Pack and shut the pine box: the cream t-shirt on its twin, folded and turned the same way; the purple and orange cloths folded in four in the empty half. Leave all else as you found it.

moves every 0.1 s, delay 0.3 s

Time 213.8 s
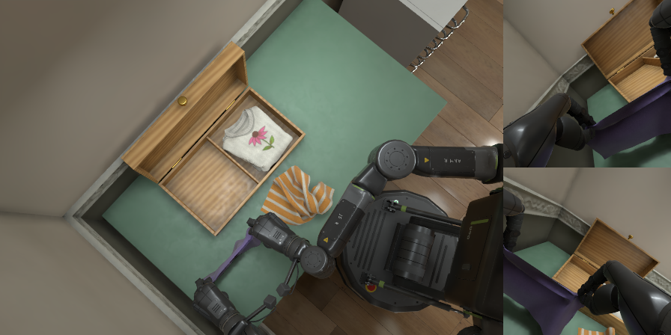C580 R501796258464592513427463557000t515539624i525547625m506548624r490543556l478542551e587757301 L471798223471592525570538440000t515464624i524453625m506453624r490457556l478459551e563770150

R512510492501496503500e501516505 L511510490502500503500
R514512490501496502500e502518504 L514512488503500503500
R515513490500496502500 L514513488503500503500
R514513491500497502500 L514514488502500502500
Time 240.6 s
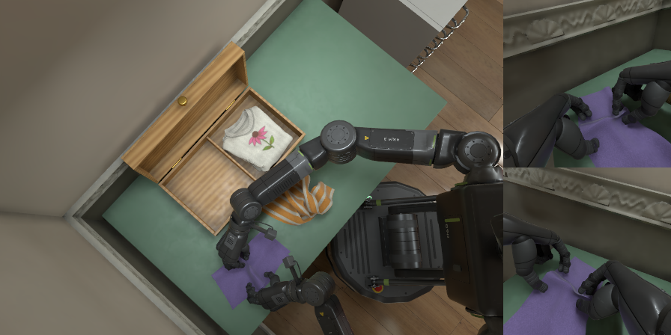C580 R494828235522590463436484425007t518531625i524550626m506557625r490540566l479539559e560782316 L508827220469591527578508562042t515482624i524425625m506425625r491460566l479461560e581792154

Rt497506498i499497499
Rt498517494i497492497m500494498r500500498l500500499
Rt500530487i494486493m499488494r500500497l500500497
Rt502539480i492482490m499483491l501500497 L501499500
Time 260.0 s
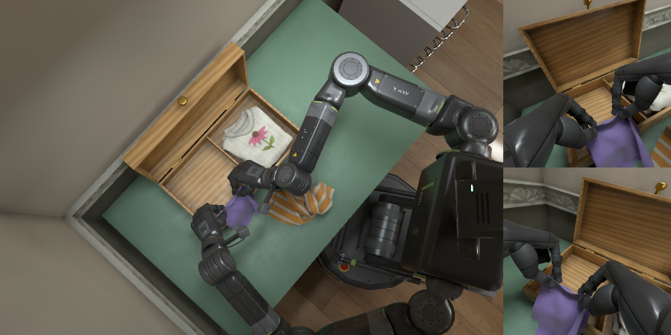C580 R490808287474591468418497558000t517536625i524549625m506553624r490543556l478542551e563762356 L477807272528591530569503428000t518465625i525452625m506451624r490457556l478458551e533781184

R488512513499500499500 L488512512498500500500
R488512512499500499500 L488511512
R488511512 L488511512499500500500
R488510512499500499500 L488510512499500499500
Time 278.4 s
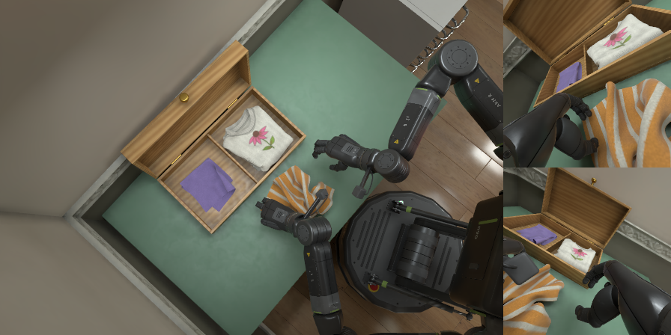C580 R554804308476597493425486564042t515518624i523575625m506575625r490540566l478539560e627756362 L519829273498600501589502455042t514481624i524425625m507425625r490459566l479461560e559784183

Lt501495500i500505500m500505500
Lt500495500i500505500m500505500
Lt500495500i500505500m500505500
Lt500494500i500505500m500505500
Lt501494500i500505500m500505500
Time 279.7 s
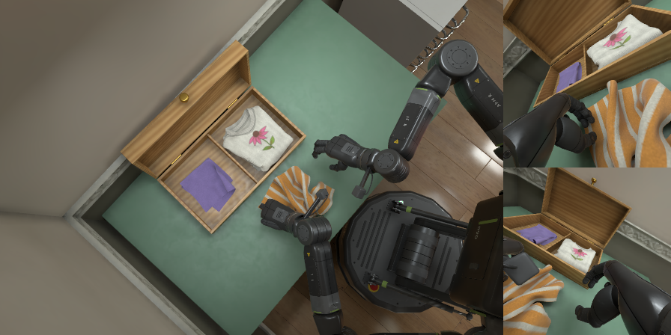C580 R554804308476597493425486564042t515518624i523575625m506575625r490540566l478539560e627756362 L519829273498600501589502455011t515469625i524443626m507443625r490459566l479461560e559784183

Lt501492499i499506498m500505500
Lt500493499m500505500
Lt500494500
Lt500493500
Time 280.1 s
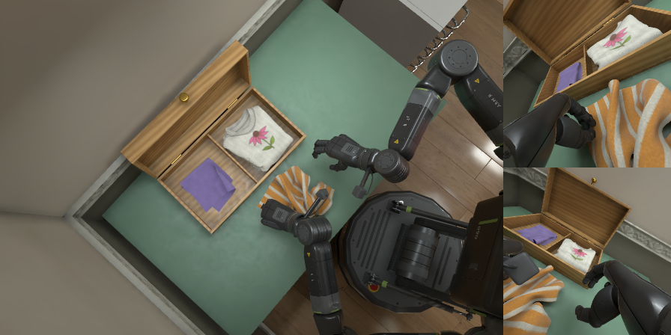C580 R554804308476597493425486564042t515518624i523575625m506575625r490540566l478539560e627756362 L519829273498600501589502455000t515463625i524451625m507449625r490459566l479461560e559784183

Lt500492499
Lt501489496i499502499m499505497l500500499
Lt502474490i496510496m498511494r500500497l500500497
Lt504462481i494516492m497517489
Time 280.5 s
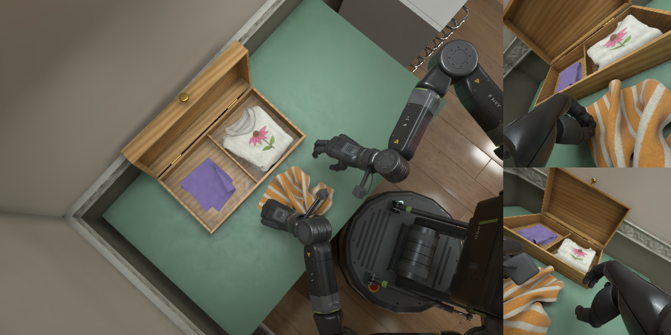C580 R554804308476597493425486564042t515518624i523575625m506575625r490540566l478539560e627756362 L519829273498600501589502455000t515460626i524452625m507452626r490459566l479461560e559784183

Lt504461479i494518491m497518488r500500497l501500497
Lr500500497l501499498
Ll501499498
Lr499500497l500500498
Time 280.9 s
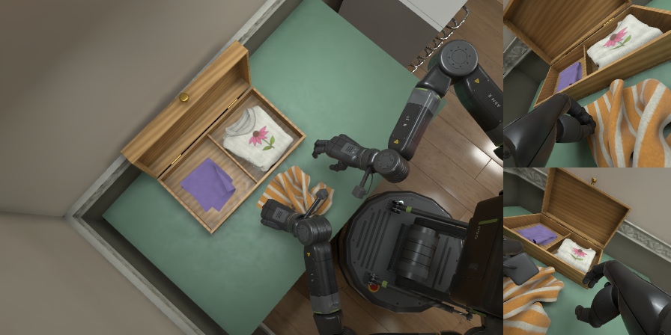C580 R554804308476597493425486564042t515518624i523575625m506575625r490540566l478539560e627756362 L519829273498600501589502455000t516456625i524452625m506454625r491459563l479461557e559784183

Lr499500497l500500498
Ll500500498
Lr500499497l500499498
Ll500499498
hold
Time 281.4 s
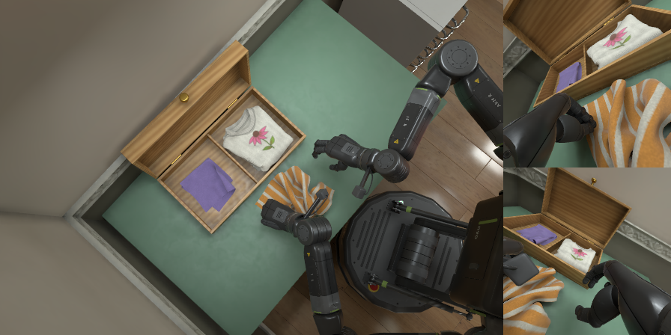C580 R554804308476597493425486564042t515518624i523575625m506575625r490540566l478539560e627756362 L519829273498600501589502455000t515455625i524452625m506455625r490460559l479460553e559784183

Lr500499499l500499499
hold
Lt504469484i495514493m499511492r500499500
Lt501491495i499499499m500494500r500501502l501501503
Lt500515500i502479502m501479502r500501505l501503505
Lt500526500i501478500m501472501r500501508l500502504
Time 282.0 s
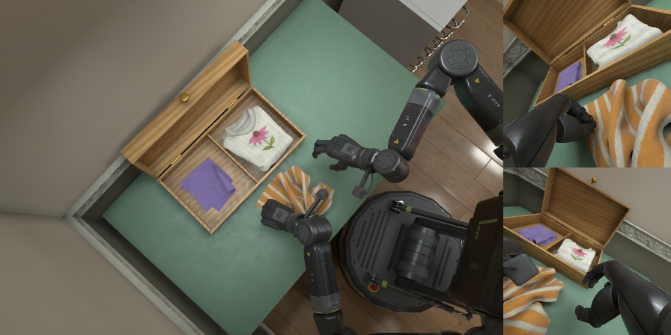C580 R554804308476597493425486564042t515518624i523575625m506575625r490540566l478539560e627756362 L519829273498600501589502455000t515455625i524451625m506455624r490458556l478458551e559784183

Lt500525501i500476500r500501507
Lt499520500i498480498m500484499l500500502
Lt499515500i499491499
Lt500513500i500499500m500498500
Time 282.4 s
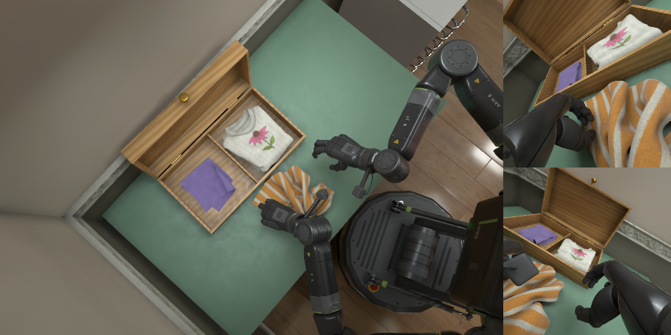C580 R554804308476597493425486564042t515518624i523575625m506575625r490540566l478539560e627756362 L519829273498600501589502455029t516473624i524429626m506428626r490460564l478461556e559784183

Li501504501m500502501l500500502
Lt500506500
Lt500495500i499500500m500501500
Lt501487500i499501500m500502499r500499498l501500499
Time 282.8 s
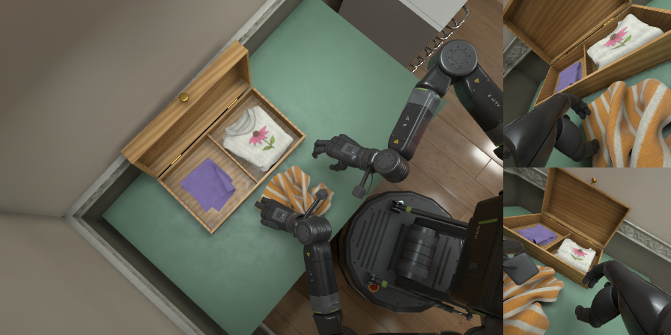C580 R554804308476597493425486564042t515518624i523575625m506575625r490540566l478539560e627756362 L519829273498600501589502455049t515486624i524422625m506422625r490460566l478461558e559784183

Lt501481498i499504499m500504498r500500497l501499497
Lm500505499r500500497
Lt501492499i500504500r500500497l501500498
Lt500499500r500500497l500500498
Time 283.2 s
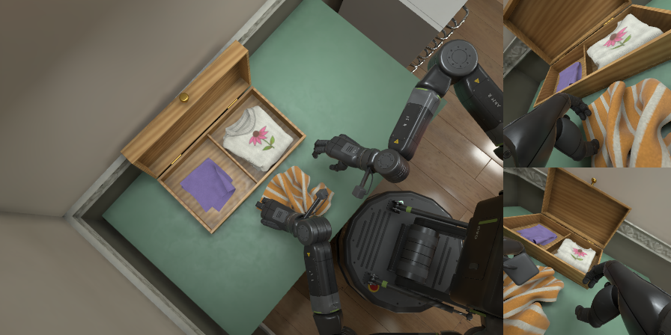C580 R554804308476597493425486564042t515518624i523575625m506575625r490540566l478539560e627756362 L519829273498600501589502455037t515477624i523425625m506425624r490460564l479460558e559784183

Lt500502501r500500497l500500498
Lt500503501l500500498
Lm500500501r499499499
Lt500503501i501500500r499499500l500500501
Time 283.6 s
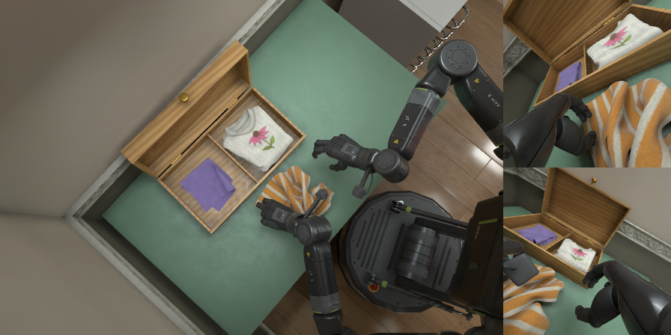C580 R554804308476597493425486564042t515518624i523575625m506575625r490540566l478539560e627756362 L519829273498600501589502455027t516470623i523427625m506429624r490460561l479460555e559784183

L500501500499500498500r500499502l500500502
L500502500499500497500l500500502
Lr500500502l501501502
Lr500500502l501501502
hold
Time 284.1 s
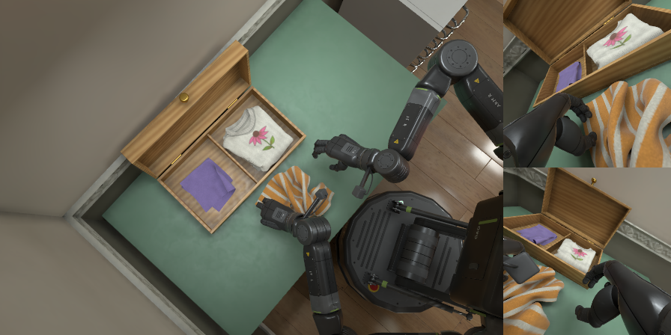C580 R554804308476597493425486564042t515518624i523575625m506575625r490540566l478539560e627756362 L519829273500600500589500455028t516472624i524428625m506429625r490459561l478460555e559784184

Lt500502500r500500502l500500501
Ll500500501
L502498499
L502493499
L498492502500504500500
L494492506500508501500t500508501i500497500m500496500r500500502l500500502
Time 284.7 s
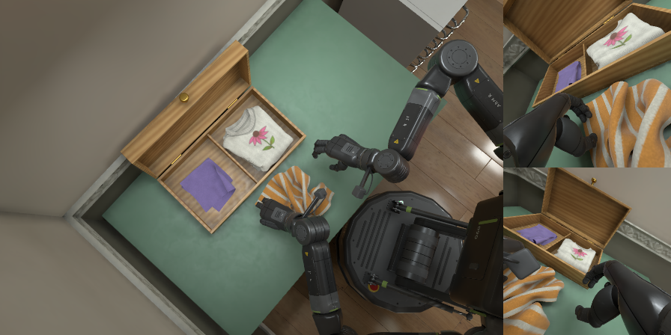C580 R554805308476597493425486564042t515518624i523575625m506575625r490540566l478539560e627756362 L519829273500600500589500455030t515474624i524428625m506429625r490459564l479461558e559784184

L492497508500511501500t500509501i500496500m500495500
L492499509500511500500
R501499500 L495502506500507500500
L498503503
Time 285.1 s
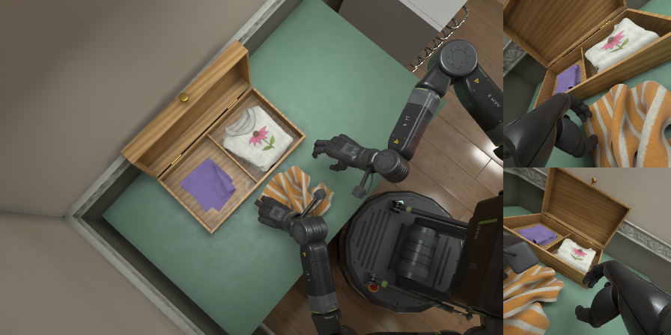C580 R554804308476597493425486564042t515518624i523575625m506575625r490540566l478539560e627756362 L517827275500600500585500447040t515480624i524425625m506426625r490459566l479461560e558783185

L501505500
L501506499
hold
L500503499500500500500
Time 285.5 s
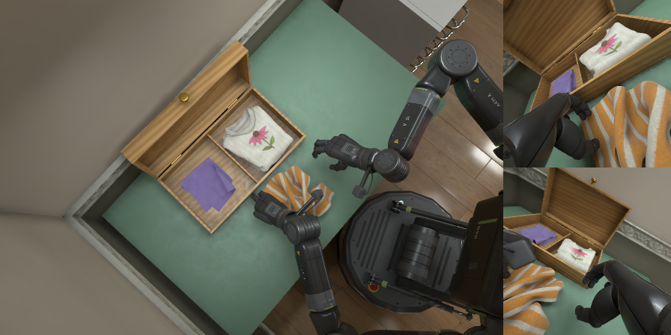C580 R554804308476597493425486564042t515518624i523575625m506575625r490540566l478539560e627756362 L515829276500600500581500442044t515483625i524424625m506424625r490459566l479461560e558783186

hold
hold
Lt500496500i500501501m500501501
Lt500493500i500504501m500504501
Li500505500m500505500
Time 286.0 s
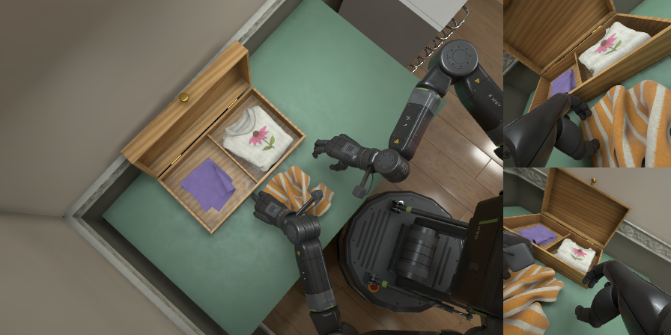C580 R554804308476597493425486564042t515518624i523575625m506575625r490540566l478539560e627756362 L515829277500600500581500442044t515483625i524424625m506424625r490459566l479461560e558783186

Lt500494500i500506500m500506500
L502503498499500499500t500495500i500507500m500506500
Lt500495500i500506500m500505500
Lt500495500i500507500m500506500
Lt500495500i500507500m500505500
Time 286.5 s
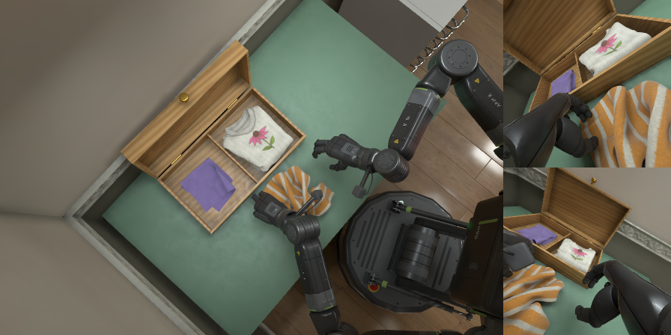C580 R554804308476597493425486564042t515518624i523575625m506575625r490540566l478539560e627756362 L515829277500600500581501442033t515478625i524429626m506430625r490459566l479461560e558783186

Lt500495500i500507500m500505500
Lt500495500i499508500m500506500
Lt500494500i499508499m500506500
Lt500494500i499509499m500506500
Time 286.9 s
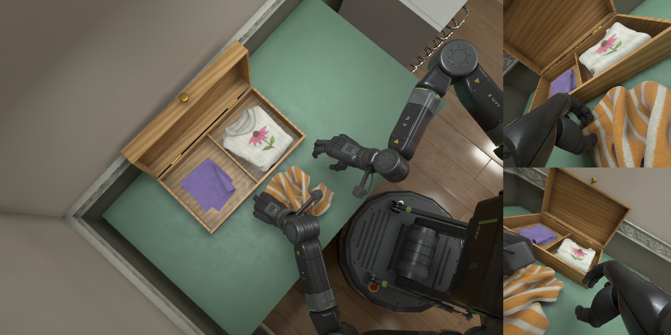C580 R554804308476597493425486564042t515518624i523575625m506575625r490540566l478539560e627756362 L515829277500600500581500442020t515471625i524436626m506437626r490459566l479461560e558783186

Lt500494499i500508499m500506499
L501503498500500500500t500494500i500506500m500506500
Lt500494499i500506499m500506499
Li500506499m500506500
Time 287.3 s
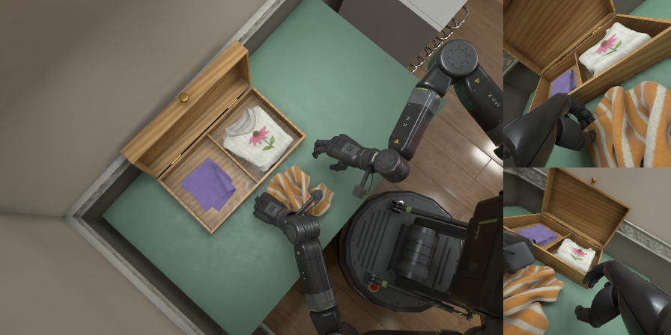C580 R554804308476597493425486564042t515518624i523575625m506575625r490540566l478539560e627756362 L515829277500600500581500442006t515466625i524445626m506444626r490459566l479461560e558783186

Li500502499m500502499
Lt501482494i498507497m499506496r500500498l500500498
Lt503468486i496512494m498513492r500500497l501500497
Lt505459479i494516492m498517490
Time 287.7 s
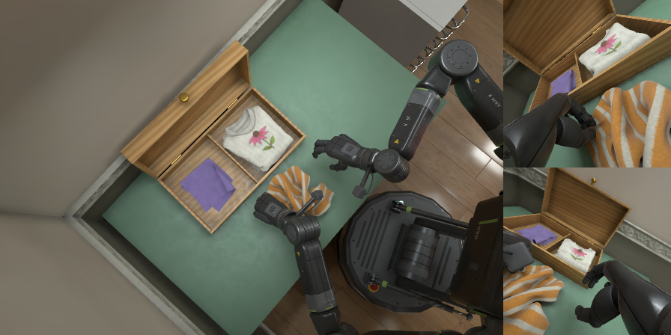C580 R554804308476597493425486564042t515518624i523575625m506575625r490540566l478539560e627756362 L515829277500600501581501441000t515465625i524451625m507449626r490459566l479461560e558783186

Li494514493r500500497l501499497
Lr500500497
Li494515492r500500497l500500498
Lr500500497l500500498
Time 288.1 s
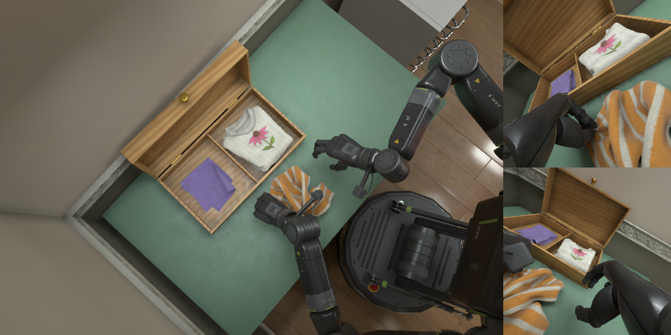C580 R554804308476597493425486564042t515518624i523575625m506575625r490540566l478539560e627756362 L515829277500600501581500441000t515462625i525454624m506452624r490459563l479461557e558783186

Ll500500498
Lr500499497l500499498
L500499497l500499498
L499494495500500501500r499499498e498494496
L498489494500501501500r499499498l500499499
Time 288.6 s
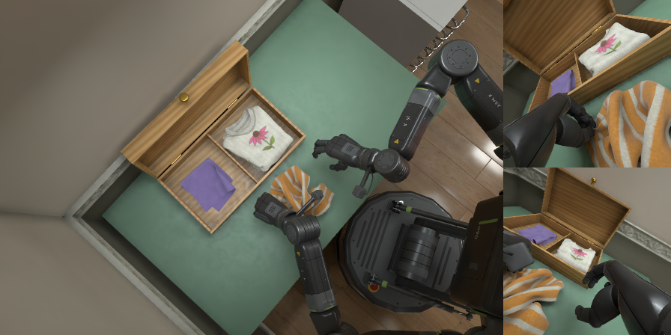C580 R554804308476597493425486564042t515518624i523575625m506575625r490540566l478539560e627756362 L515829277500600501581500441000t514461625i523452625m506451624r490459559l479460553e558783186

L498485493501501501500l500499499
L497488490501502501500r500499499
L493492486
L489497483
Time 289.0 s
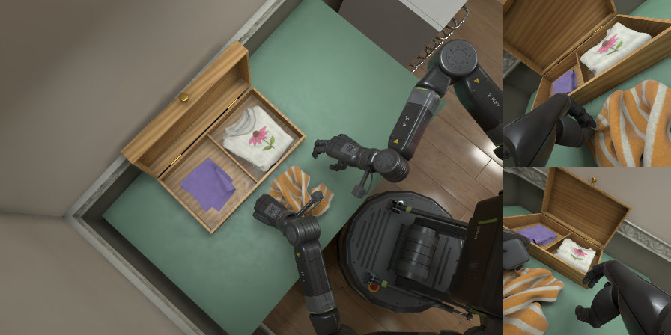C580 R554805308476597493425486564042t515518624i523575625m506575625r490540566l478539560e627756362 L515826275499600500581501441000t514461625i524452625m506451624r490458556l478459551e557781184

L488498483500501500500
L488499481500502500500
L488498481
L488498480501501501500
